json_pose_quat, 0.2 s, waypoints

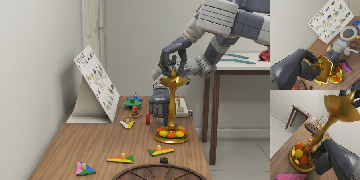R 397 -55 827, 2 35 -94, 31 89 34, 0, tips 21 44 81, 17 46 124, 6 43 74, -10 40 66, -22 39 60. L 377 -22 1028, -1 0 -100, -93 38 0, 19, tips 20 -29 124, 24 -65 126, 5 -62 125, -10 -40 60, -21 -40 54. Base. Camera 716 1360 1330, -14 -96 -25, -99 14 0
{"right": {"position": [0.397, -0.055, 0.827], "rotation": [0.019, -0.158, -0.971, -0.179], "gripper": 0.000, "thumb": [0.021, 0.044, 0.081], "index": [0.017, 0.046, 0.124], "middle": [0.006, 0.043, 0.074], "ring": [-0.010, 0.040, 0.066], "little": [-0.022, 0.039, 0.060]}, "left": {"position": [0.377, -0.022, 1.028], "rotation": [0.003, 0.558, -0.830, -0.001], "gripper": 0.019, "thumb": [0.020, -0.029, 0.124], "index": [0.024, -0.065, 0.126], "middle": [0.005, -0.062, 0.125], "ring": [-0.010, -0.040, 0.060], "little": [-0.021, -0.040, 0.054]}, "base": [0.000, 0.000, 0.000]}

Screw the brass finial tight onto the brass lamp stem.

{"right": {"position": [0.395, -0.056, 0.818], "rotation": [0.022, -0.156, -0.973, -0.171], "index": [0.019, 0.037, 0.119], "middle": [0.006, 0.044, 0.075], "ring": [-0.010, 0.040, 0.067], "little": [-0.022, 0.038, 0.060]}, "left": {"rotation": [0.000, 0.393, -0.919, 0.001], "gripper": 0.003, "thumb": [0.016, -0.059, 0.112], "index": [0.021, -0.046, 0.119], "middle": [0.005, -0.050, 0.119], "ring": [-0.010, -0.041, 0.058], "little": [-0.021, -0.041, 0.052]}}
